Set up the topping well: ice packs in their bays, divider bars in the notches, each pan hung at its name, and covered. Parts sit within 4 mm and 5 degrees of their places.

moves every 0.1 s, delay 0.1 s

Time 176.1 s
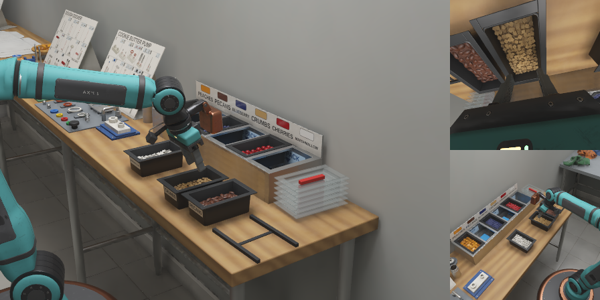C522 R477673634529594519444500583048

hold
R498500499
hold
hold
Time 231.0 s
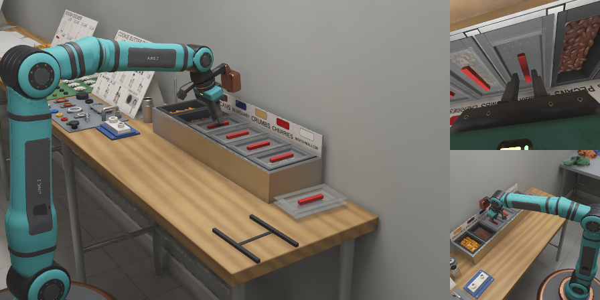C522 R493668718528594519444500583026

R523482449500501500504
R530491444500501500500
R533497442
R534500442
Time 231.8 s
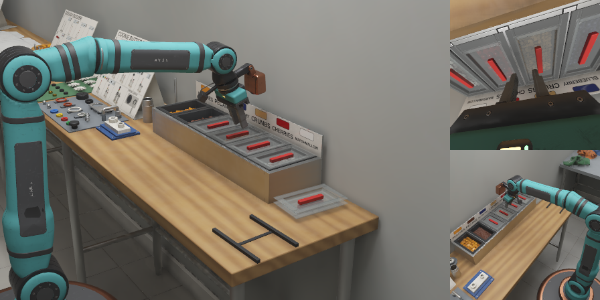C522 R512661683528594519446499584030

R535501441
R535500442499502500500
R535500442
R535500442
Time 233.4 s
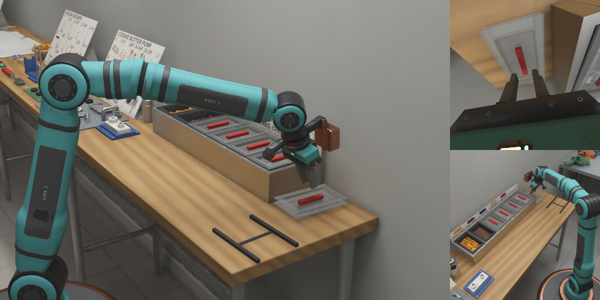C522 R556680617529594517450500587030

hold
hold
hold
R500502500
R500506501
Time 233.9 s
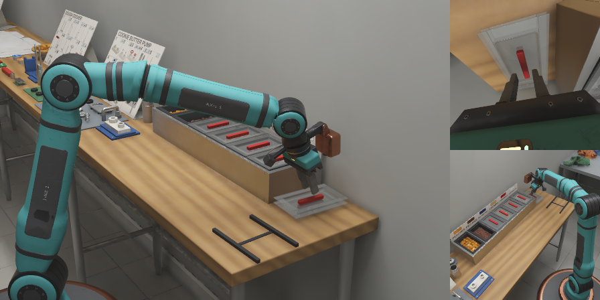C522 R556683617530594517450500587030

R500512501
R500516500500501500500
R500515499
R499512499
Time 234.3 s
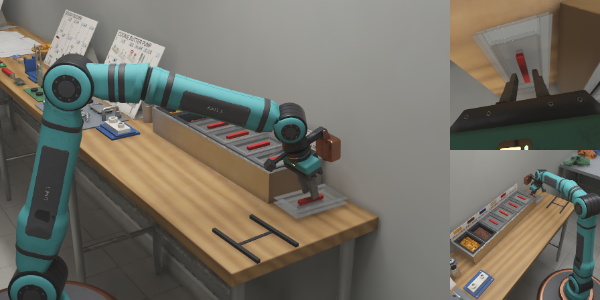C522 R556687617530594517451500587030

R498507500
R498503500
R499500500
hold
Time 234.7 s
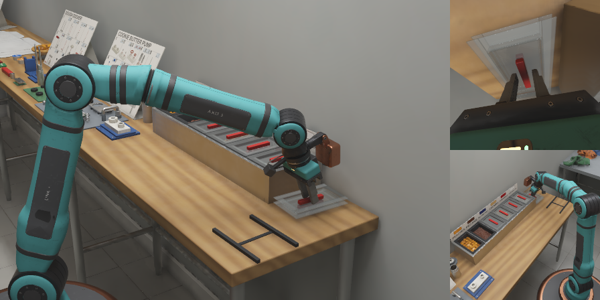C522 R556690617530594516451500587030

R499498499500500500477
hold
hold
R499499500
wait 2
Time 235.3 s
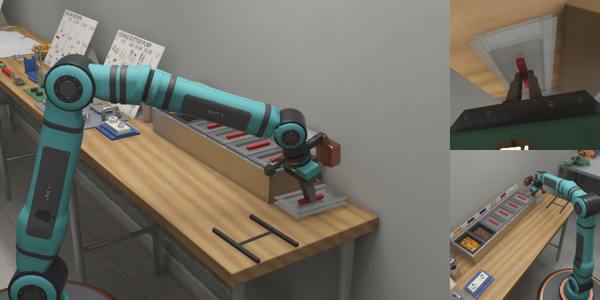C522 R556690617530594516451500587013

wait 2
R499495500
R499488500
R498474500
R496458501
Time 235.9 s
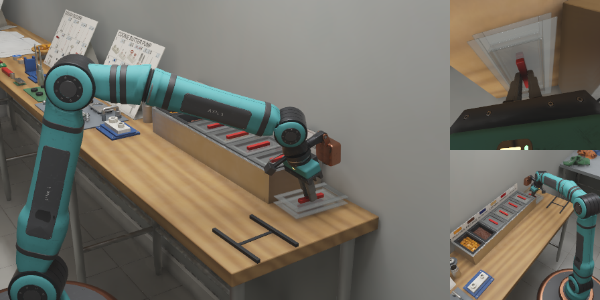C522 R557689618530594516451500587013

R492444505500499500500
R487436510
R480436518
R473441526
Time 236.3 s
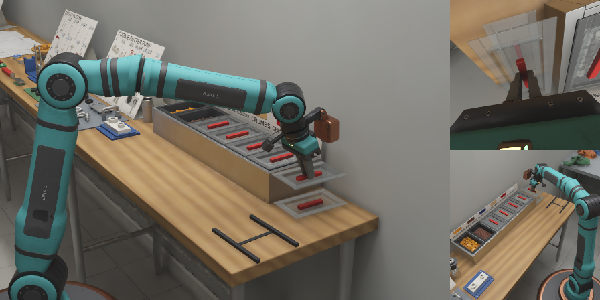C522 R554671620529594516450500587013

R467452537500499500500
R462465546
R459480553501499500500
R459492556501499500500
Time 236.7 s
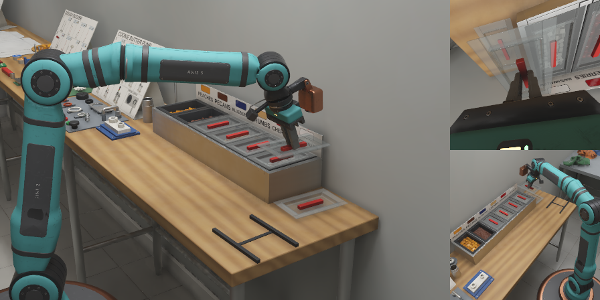C522 R543656632530594516450501587013

R460500558
R460504559501498500500
R460505559
R460505560
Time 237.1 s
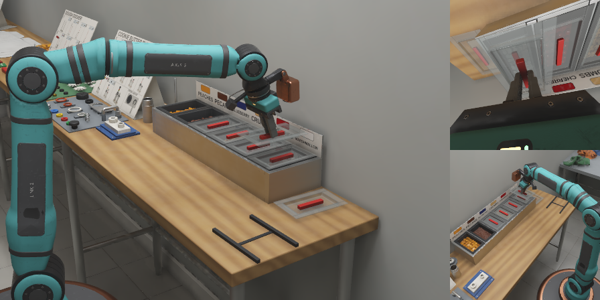C522 R528656655530594517448501586013

R460505560
R460505560500499500500
R460505559500498500500
R460506559
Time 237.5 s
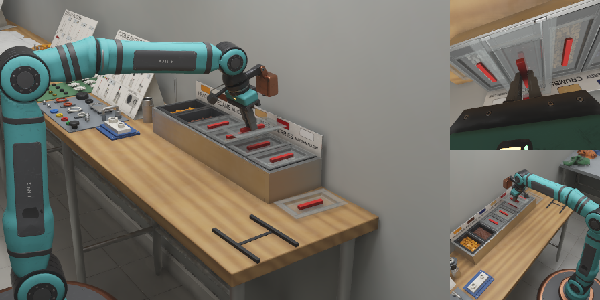C522 R515658675529594517448501585013

R460505560
R460505560501499501500
R460505560
R461505559501498500500
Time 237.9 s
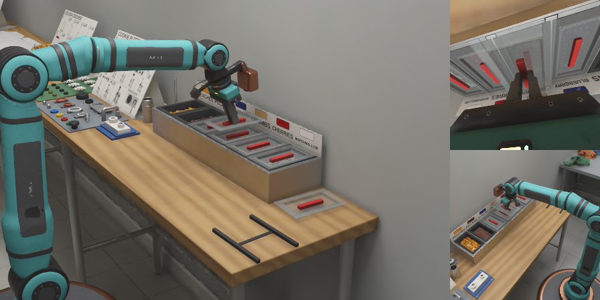C522 R502661696529594517447501585013

R461505559
R461505560
R461505561501499500500
R461506561
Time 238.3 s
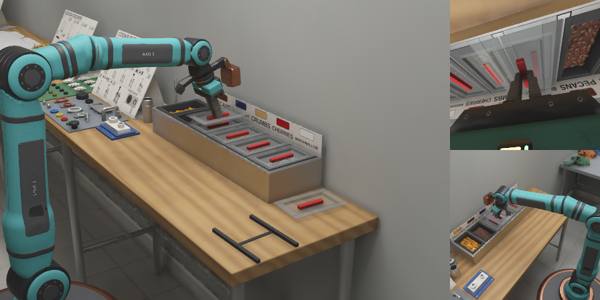C522 R489663716529594518445501584013

R463506559501499501500
R466507557
R473506549
R482506538
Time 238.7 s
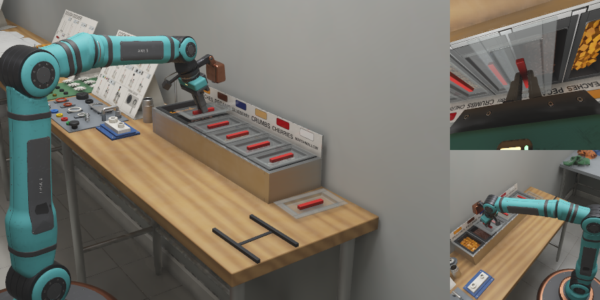C522 R479665733529594518445500583013

R491504524
hold
hold
hold
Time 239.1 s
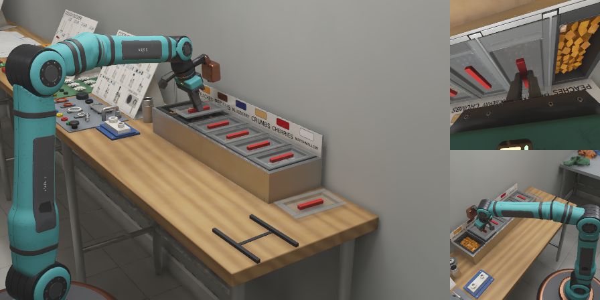C522 R475667742528594519445500583013

hold
R501501501
R502504502499499499500
R502509502
R501513501
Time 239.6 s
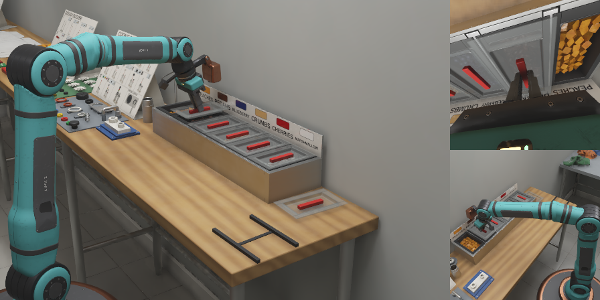C522 R476668742528594519444500583013

R500512500500500500500
R499510499
hold
hold
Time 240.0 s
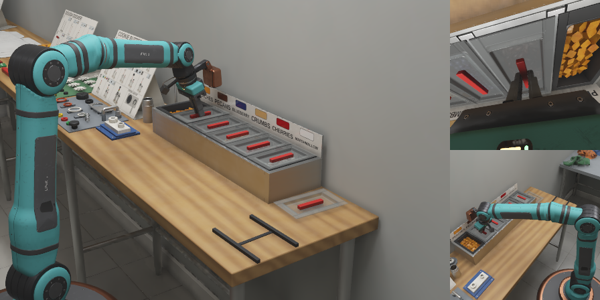C522 R477673742528594519444500583013

hold
R499499500
hold
hold
R499499499500500500513
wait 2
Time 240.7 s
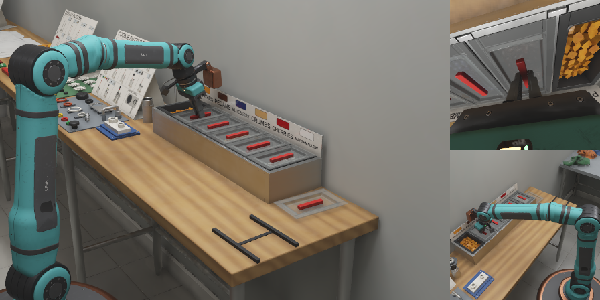C522 R477673742528594519444500583026

hold
R498495500
R498488500
R500478495
R502468486
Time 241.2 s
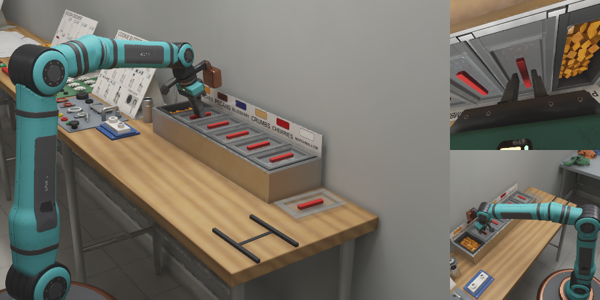C522 R476671742528594519444500583026

R509466472
R517472457
R526483446500501500504
R532493441
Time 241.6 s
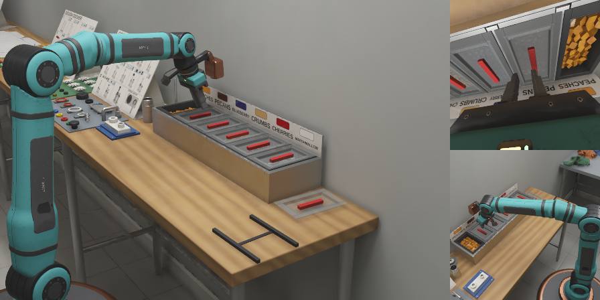C522 R479662735528594519444500583026

R535497440
R536500440500501499500
R536500440
R536500440
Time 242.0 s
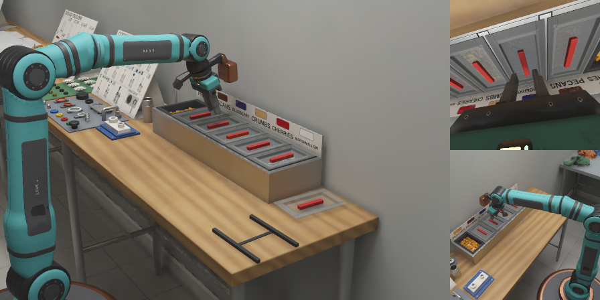C522 R491660715528594519445500583030

R537500440499502500500
R537501440
R537500439
R536500439
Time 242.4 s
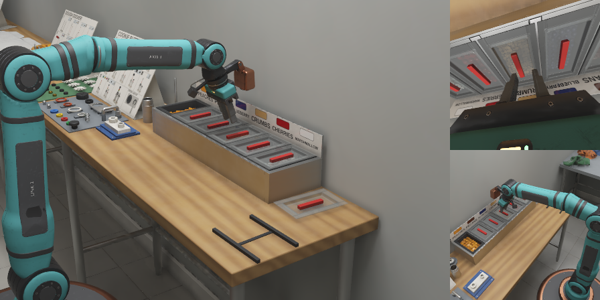C522 R506661692528594518446500584030

R536500439500501499500
R537500440500502499500
R537501440
R537501440
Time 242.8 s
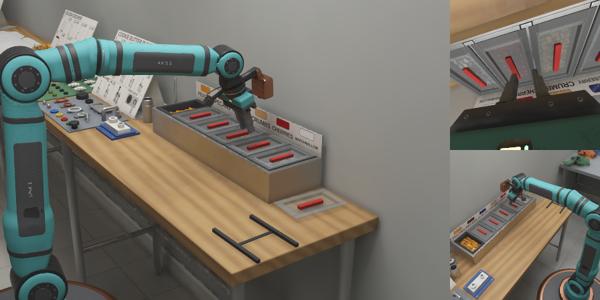C522 R519661671529594518447499585030

R537501440499501500500
R537500440
R537500440499502500500
R536501440
